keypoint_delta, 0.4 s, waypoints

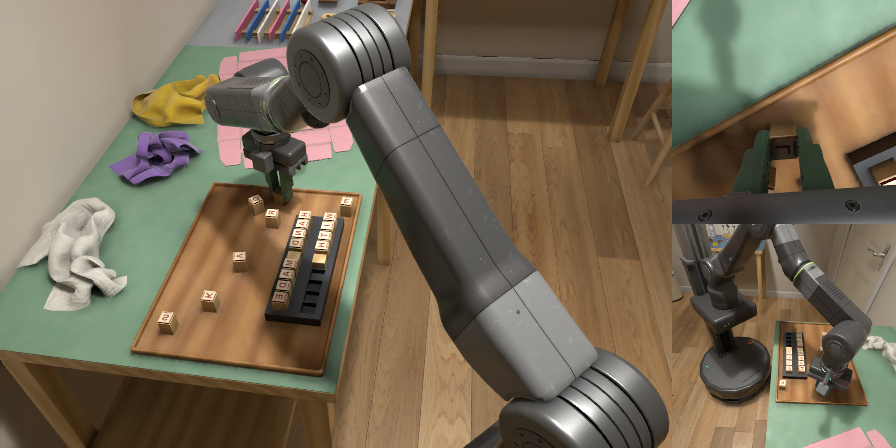R -141 719 851, 0 100 0, 83 0 -56, 21. Base. Camera 1552, -4 69 72, 100 5 0

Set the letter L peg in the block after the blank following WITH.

R505456486517500488484500512 B500500500
